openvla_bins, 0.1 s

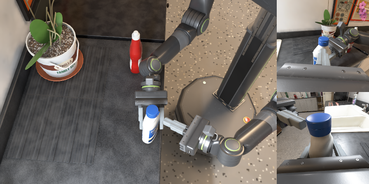R 45 117 984, 1 99 -16, -100 1 -1, 58. L 93 96 918, -83 -37 42, 54 -73 42, 0. Camera 1037, 0 -50 -87

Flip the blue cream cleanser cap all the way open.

128 128 128 128 128 128 111 128 128 128 128 128 128 0
